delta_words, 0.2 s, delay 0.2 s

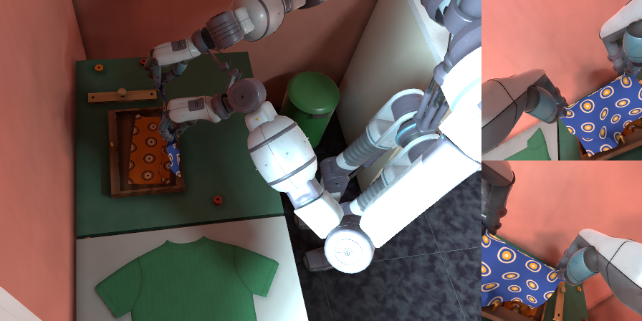R -123 1113 893, -34 94 -7, -93 -34 -15, 0, tips 18 50 152, 30 59 154, 3 60 154. L -71 1101 715, -34 94 -6, 93 34 15, 0, tips 20 -51 153, 31 -63 155, 6 -60 154. Base. Camera 1349, 9 86 50, 99 -11 0

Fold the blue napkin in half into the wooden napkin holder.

R left 30 down 11 near 5 tipaway 0t508535483i497476488m503489494 L left 35 down 13 near 6 tipaway 0t506463482i497527486m501512493
